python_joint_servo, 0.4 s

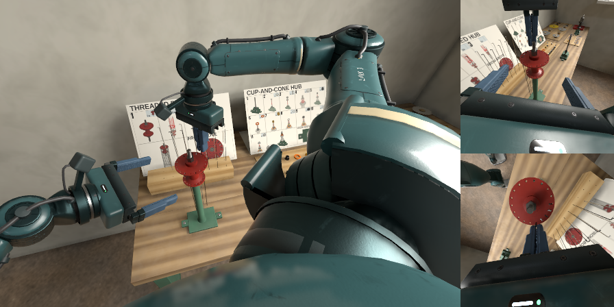R joints 126 79 -124 120 97 -87 -51, 362 -351 318, 0 3 -100, 100 0 0, 1. L joints 79 12 -98 93 -44 20 -75, 373 -209 314, -17 -92 -34, -94 25 -21, 110. Torso joints 485. Base. Head -55 43. Camera 77 -68 659, 42 -60 -68, -82 -57 0
right.servo_j([2.193, 1.384, -2.160, 2.102, 1.696, -1.519, -0.884])
right.gripper.move(0.001)
left.servo_j([1.376, 0.207, -1.709, 1.618, -0.773, 0.354, -1.304])
left.gripper.move(0.110)
torso.move(0.485)
base.move(0.000, 0.000, 0.000)
head.move(-0.965, 0.750)

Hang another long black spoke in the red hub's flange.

right.servo_j([2.171, 1.387, -2.168, 2.105, 1.677, -1.495, -0.884])
right.gripper.move(0.000)
head.move(-0.964, 0.750)
